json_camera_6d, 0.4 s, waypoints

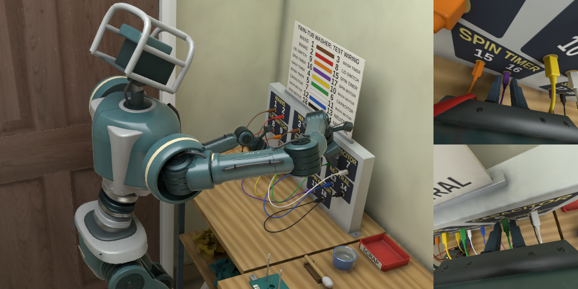R 373 54 1833, 35 59 73, 39 61 -69, 20. L 251 82 2119, 74 54 41, 39 15 -91, 20. Base. Camera 1149, 5 -87 -49
{"right": {"position": [0.373, 0.054, 1.833], "rotation": [0.851, -0.525, 0.010, 0.387, 0.614, -0.688], "gripper": 0.020}, "left": {"position": [0.251, 0.082, 2.119], "rotation": [0.548, -0.831, 0.100, 0.391, 0.149, -0.908], "gripper": 0.020}, "base": [0.000, 0.000, 0.000]}

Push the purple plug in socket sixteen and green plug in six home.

{"right": {"position": [0.315, 0.024, 1.785], "rotation": [0.841, -0.542, -0.008, 0.389, 0.614, -0.686], "gripper": 0.020}, "left": {"position": [0.162, -0.010, 2.051], "rotation": [0.544, -0.836, 0.075, 0.395, 0.177, -0.901], "gripper": 0.020}, "base": [0.000, 0.000, 0.000]}
